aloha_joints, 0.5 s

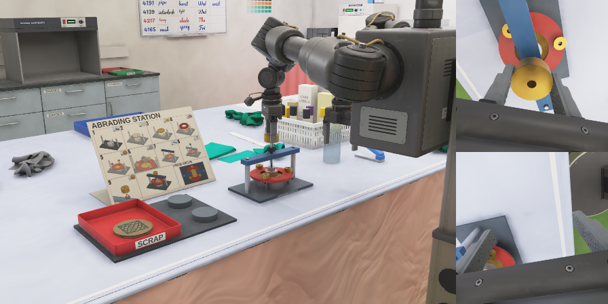R joints 103 27 -114 128 -69 -1 102, 409 -192 172, 0 0 -100, -100 7 0, 110. L joints 101 -16 -122 54 -67 29 39, 590 -42 190, 0 0 -100, 83 -55 0, 50. Torso joints 789. Base. Camera -500 1137 596, 72 -64 -28, -67 -74 -2
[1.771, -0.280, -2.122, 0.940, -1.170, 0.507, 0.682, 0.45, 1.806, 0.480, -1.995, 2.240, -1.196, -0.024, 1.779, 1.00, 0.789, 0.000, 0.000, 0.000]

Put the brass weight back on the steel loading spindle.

[1.748, -0.281, -2.129, 0.932, -1.159, 0.491, 0.681, 0.33, 1.807, 0.480, -1.995, 2.242, -1.196, -0.025, 1.781, 1.00, 0.790, 0.000, 0.000, 0.000]
